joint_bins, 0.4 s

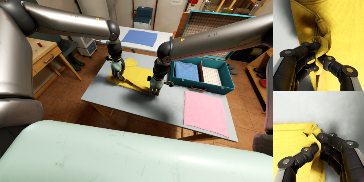R joints 111 16 -121 110 -61 10 10, 466 -63 43, 0 0 -100, -99 16 0, 1, tips 0 -8 143, 23 7 145, 0 11 147, -23 7 145. L joints 111 30 -122 98 -68 14 -51, 553 190 68, 0 1 -100, 89 -45 0, 0, tips 0 7 143, 23 -5 145, 0 -12 147, -23 -5 145. Torso joints 704. Base. Head 8 58. Camera 124 10 576, 52 7 -85, 14 -99 0

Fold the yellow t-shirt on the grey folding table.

132 127 128 136 130 128 134 0 128 128 128 128 128 128 128 128 128 128 128 128 135 141 134 153 121 125 159 0 128 128 128 128 128 128 128 128 128 128 128 128 129 128 128 128 128 128
